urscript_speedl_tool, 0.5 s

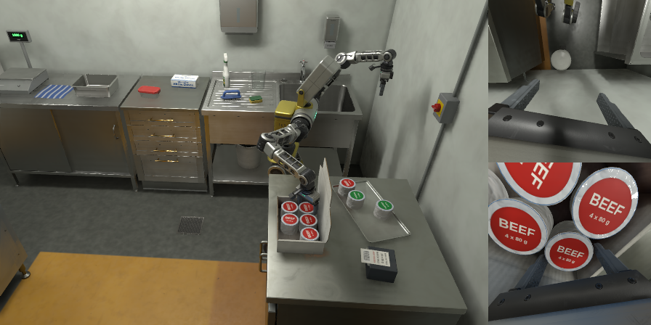R 307 1240 1330, 12 99 10, -65 0 76, 90. L 822 946 2044, 0 100 0, 31 0 95, 110. Base. Camera 1308, 0 59 81, 100 0 0

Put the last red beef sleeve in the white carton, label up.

speedl(in_tool([-0.053, 0.118, -0.189, 0.01, 0.04, -0.15]), a=5) # right
rq_move(47) # right
speedl(in_tool([0.000, 0.000, 0.000, 0.00, 0.00, 0.00]), a=5) # left
rq_move(0) # left
set_base([0.000, 0.000, 0.000])
